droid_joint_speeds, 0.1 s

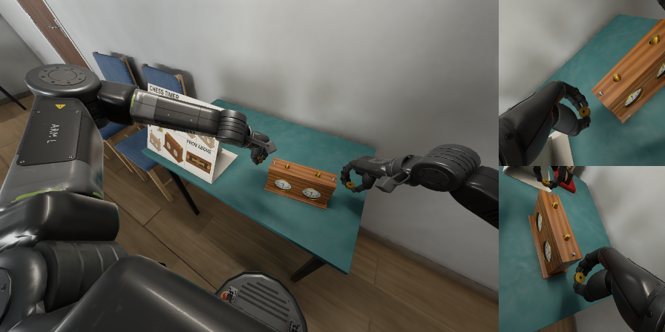R joints 76 51 -75 110 71 -59 15, 489 -139 903, 0 0 -100, 72 70 0, 17, tips 15 32 124, 23 64 125, 6 65 125, -10 43 56, -22 42 51. L joints 111 50 -118 119 55 -54 71, 482 167 908, 0 0 -100, -98 22 -1, 17, tips 16 -32 124, 24 -64 125, 6 -64 125, -10 -42 56, -22 -42 51. Torso joints 262. Base. Camera 99 31 1348, 59 27 -76, 39 -92 -3

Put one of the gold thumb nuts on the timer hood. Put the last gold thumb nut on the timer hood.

[0.37, -0.09, -0.01, -0.19, 0.73, -0.14, -0.79, 0.98, 0.000, 0.000, 0.000, 0.000, 0.000, 0.000, 0.000, 0.000, 0.000, 0.000, 0.000, 0.000, 0.000, 0.000, 0.000, 0.36, -0.33, 0.02, 0.03, 0.28, -0.61, 0.77, 0.98, 0.000, 0.000, 0.000, 0.000, 0.000, 0.000, 0.000, 0.000, 0.000, 0.000, 0.000, 0.000, 0.000, 0.000, 0.000, -0.006, 0.000, 0.000, 0.00]
